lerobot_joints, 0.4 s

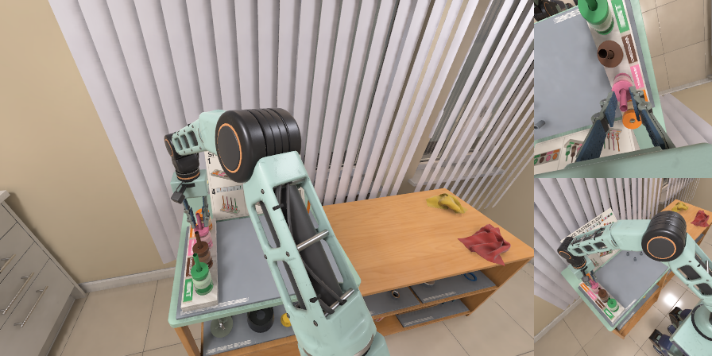R joints -18 41 12 75 -8 64 31, 564 254 164, 0 1 -100, 1 100 1, 29. Torso joints 385. Base. Camera 7 120 699, 81 -14 -57, -17 -99 0
{"j1.pos": -17.9, "j2.pos": 41.5, "j3.pos": 12.0, "j4.pos": 75.4, "j5.pos": -8.4, "j6.pos": 63.8, "j7.pos": 31.0, "grip.pos": 21, "t1.pos": 384.6, "forward.pos": 0.0, "left.pos": 0.0, "turn_left.pos": 0.0}

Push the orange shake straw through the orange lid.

{"j1.pos": -17.5, "j2.pos": 39.2, "j3.pos": 12.2, "j4.pos": 72.9, "j5.pos": -7.8, "j6.pos": 68.5, "j7.pos": 30.1, "grip.pos": 24, "t1.pos": 384.6, "forward.pos": 0.0, "left.pos": 0.1, "turn_left.pos": 0.0}
